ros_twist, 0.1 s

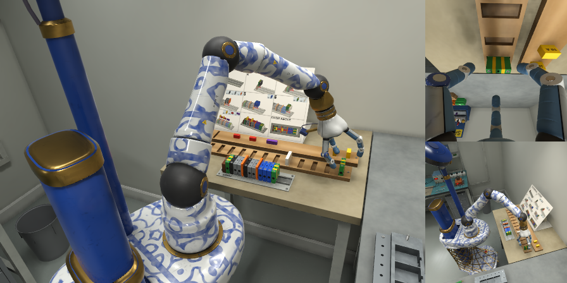R 591 -137 79, 14 -38 -91, 97 -11 20, 84, tips 0 -50 147, 43 25 147, -43 25 147. Base. Camera -259 -495 675, 56 65 -51, 72 -68 -9

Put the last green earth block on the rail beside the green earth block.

twist: {linear: {x: 0.026, y: -0.034, z: -0.001}, angular: {x: -0.06, y: -0.04, z: -0.06}}
gripper: {position: 0.084}
thumb: {thumb_x: 0.000, thumb_y: 0.000, thumb_z: 0.000}
index: {index_x: 0.000, index_y: 0.000, index_z: 0.000}
middle: {middle_x: 0.000, middle_y: 0.000, middle_z: 0.000}
cmd_vel: {linear: {x: 0.000, y: 0.000}, angular: {z: 0.00}}
